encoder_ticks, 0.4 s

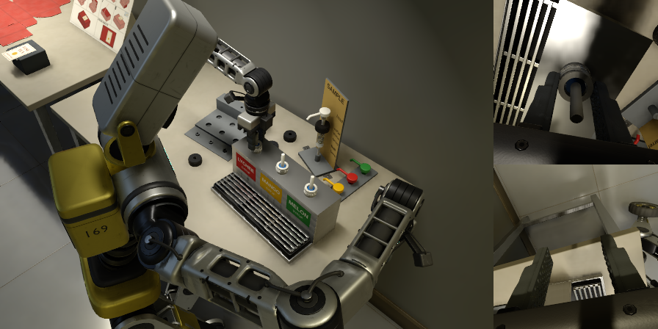R joints 124 60 -121 96 -74 87 -76, 449 -340 244, 0 0 -100, -96 -29 0, 50. L joints 107 45 -109 113 98 -79 2, 401 168 176, 0 0 -100, 90 44 0, 33. Torso joints 404. Base. Camera -2 -694 1062, 28 64 -72, 92 -40 0
3457,2728,668,3136,1205,3042,1181,50,3260,2559,812,3337,3167,1147,2070,33,404,0,0,2048

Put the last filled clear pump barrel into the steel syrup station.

3456,2728,668,3136,1205,3043,1181,50,3259,2559,812,3337,3165,1148,2071,46,404,0,0,2048
